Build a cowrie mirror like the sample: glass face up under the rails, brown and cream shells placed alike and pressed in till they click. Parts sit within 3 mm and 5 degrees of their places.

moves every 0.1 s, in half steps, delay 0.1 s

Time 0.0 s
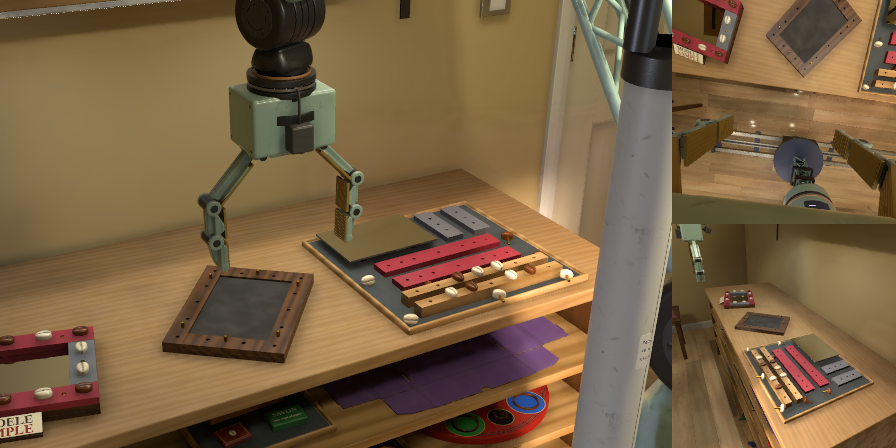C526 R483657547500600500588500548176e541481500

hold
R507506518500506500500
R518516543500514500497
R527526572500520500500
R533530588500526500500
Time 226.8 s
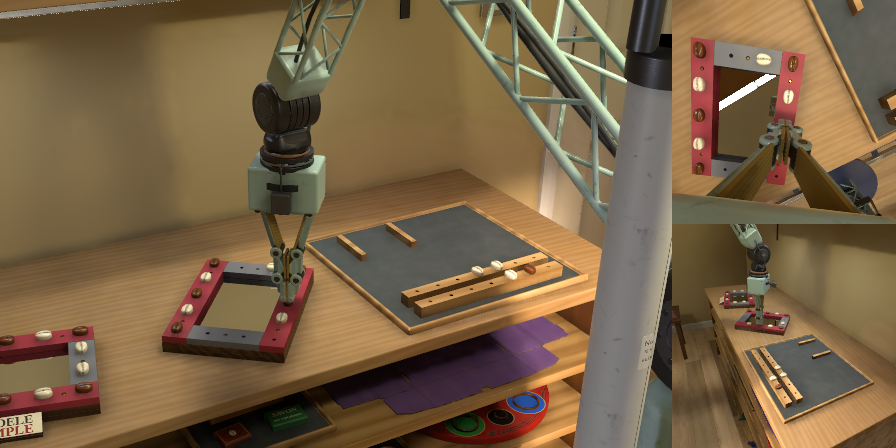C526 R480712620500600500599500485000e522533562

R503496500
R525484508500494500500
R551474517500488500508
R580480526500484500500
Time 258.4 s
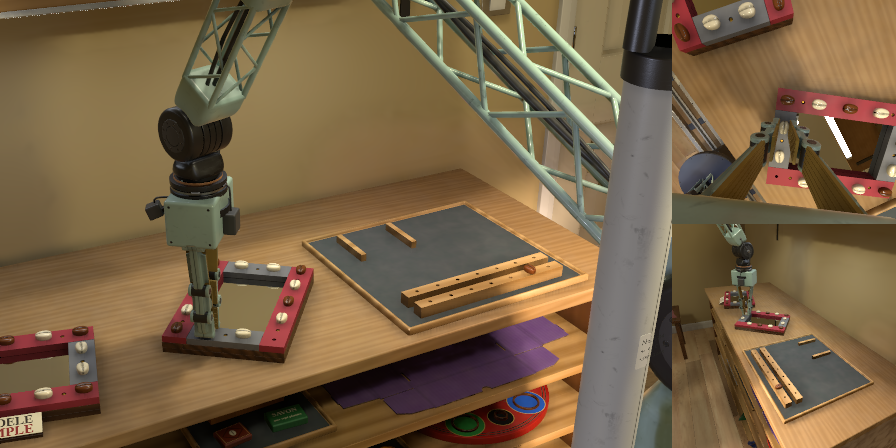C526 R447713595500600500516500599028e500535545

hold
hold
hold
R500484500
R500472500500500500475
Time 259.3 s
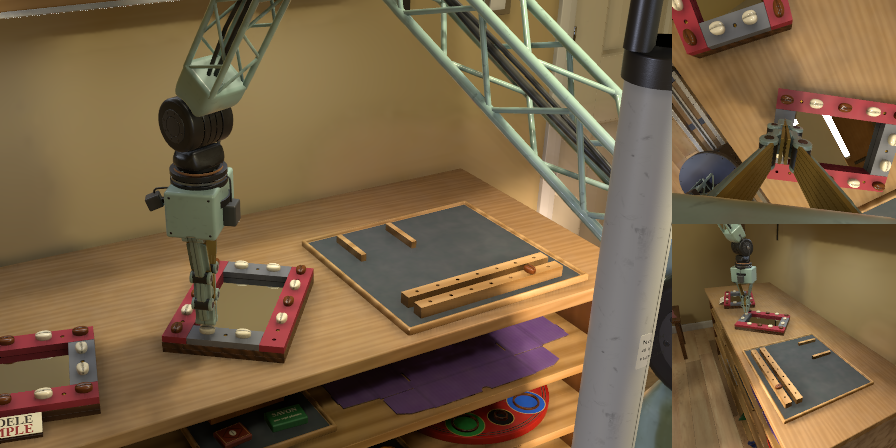C526 R447709595500600501516500599000e502533544

R500514500
R500528500
R500536500
R500540500
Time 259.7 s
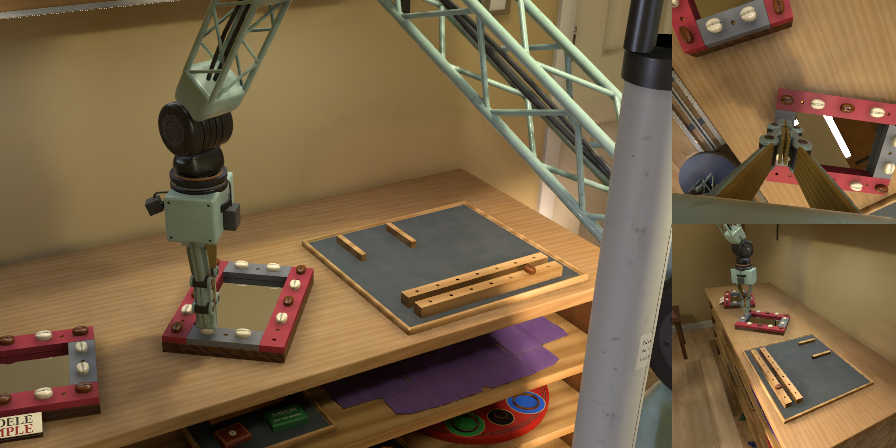C526 R447711595500600501516500599000e501534545

R500542500
hold
hold
R501518502
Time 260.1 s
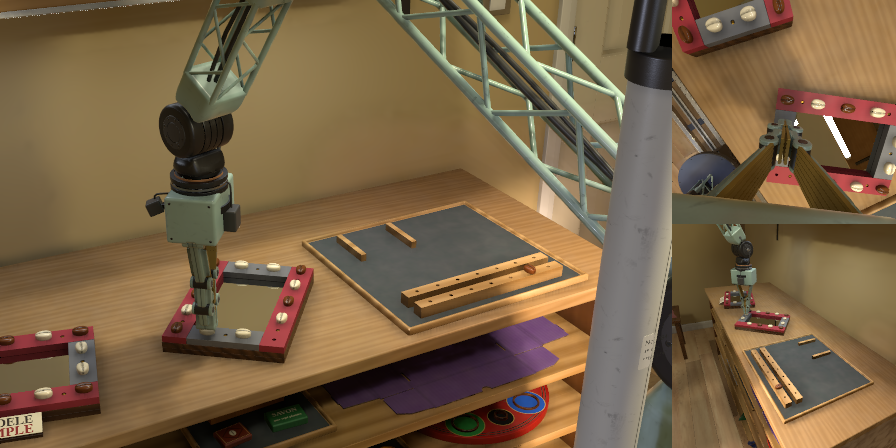C526 R447712595500600500516500599000e501535545

R505496503
R527484511500504500500
R554476520500510500507
R581482531498514501500
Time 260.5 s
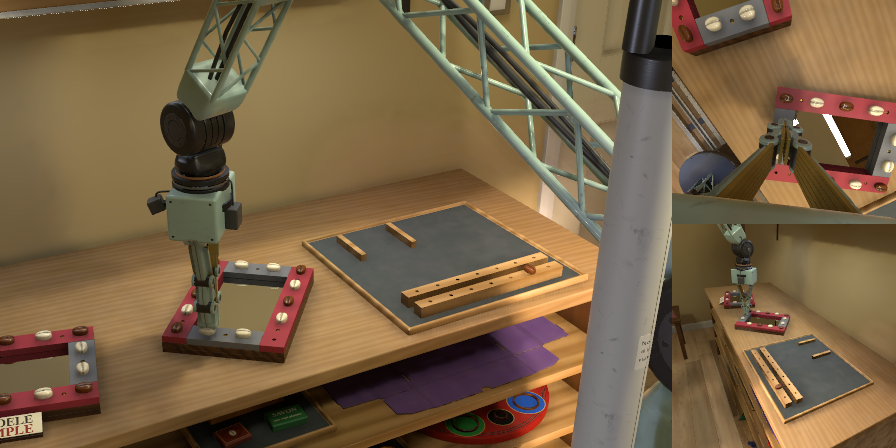C526 R451710596500600501517499598000e505531546

R598492538500518500508
R605498540499518498500
R606500538499518498503
R606500541499518498500
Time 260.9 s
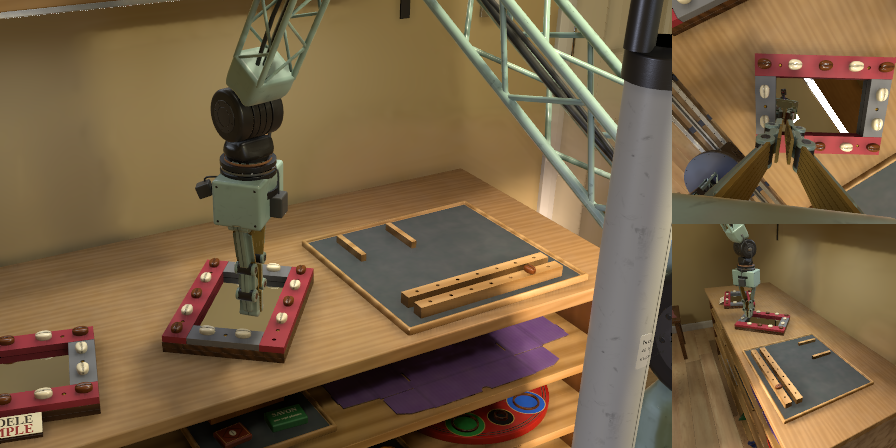C526 R471708604499600500529500596008e518527553

R605498540500518497500
R603500538500518497500
R606500538500520497505
R607502540500520497500
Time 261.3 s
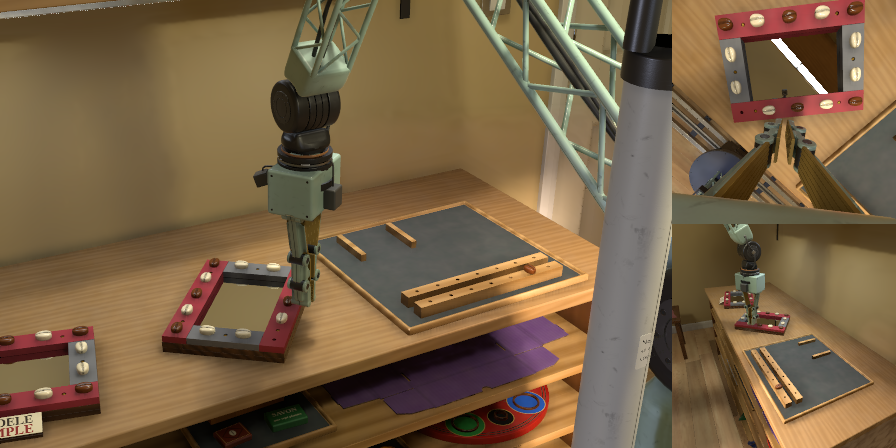C526 R493708613498600500542501591011e531524560

R605500540500518497500
R603500538500518497500
R605500540500518497504
R605498540502518496500
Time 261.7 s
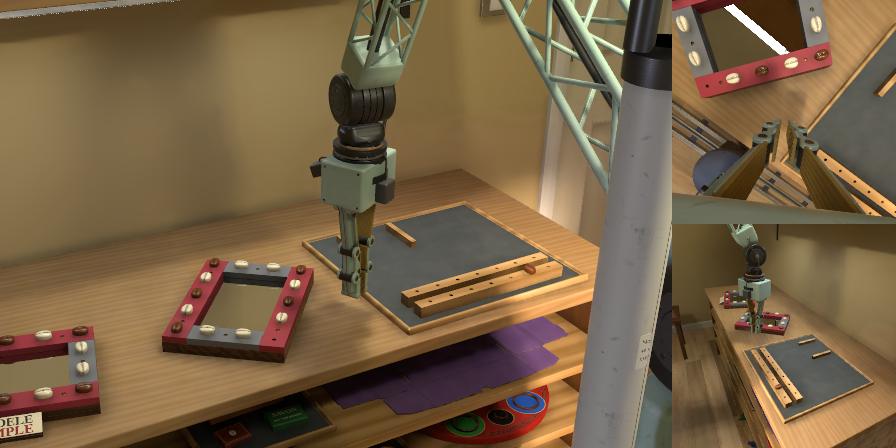C526 R515708621498600500554501584016e546523567

R606498541502518496500
R605500540500518497500
R605502540500518497505
R605500540500518497500
